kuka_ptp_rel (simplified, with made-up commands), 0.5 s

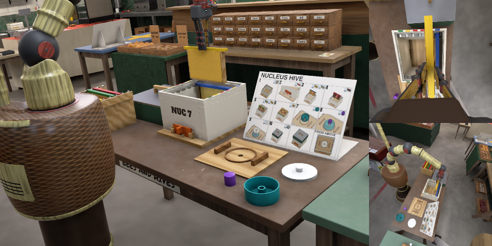R joints 17 38 16 58 0 67 -92, 750 -214 389, -1 0 -100, 97 -25 -1, 18. Torso joints 310. Base. Camera -771 -1105 676, 77 54 -35, 53 -84 -12

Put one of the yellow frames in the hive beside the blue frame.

PTP_REL {A1 0.43, A2 0.54, A3 -0.30, A4 -0.61, A5 0.01, A6 0.37, A7 -0.43}
GRIP(9.3)
